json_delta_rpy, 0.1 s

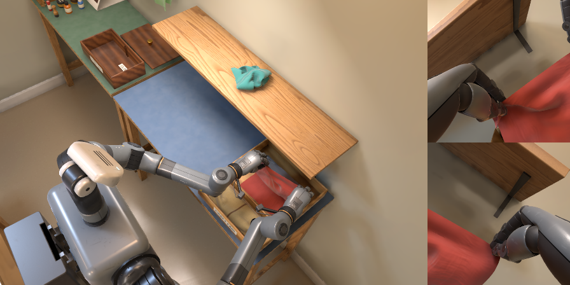R 724 -156 1028, 68 18 -71, 70 14 70, 0, tips 16 44 124, 24 50 124, 6 51 127, -13 47 121. L 691 26 1013, 71 -2 -71, -71 -8 -70, 0, tips 16 -39 125, 24 -55 126, 6 -52 127, -13 -48 121. Base. Camera 42 -456 2259, 36 44 -82, 82 -57 5

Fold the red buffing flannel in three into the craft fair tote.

{"right": {"position": {"x": -8.2, "y": -0.9, "z": -4.5}, "rotation": {"roll": -0.4, "pitch": 1.6, "yaw": -0.1}}, "left": {"position": {"x": -8.2, "y": -1.0, "z": -4.9}, "rotation": {"roll": -0.2, "pitch": 2.0, "yaw": 0.0}}}
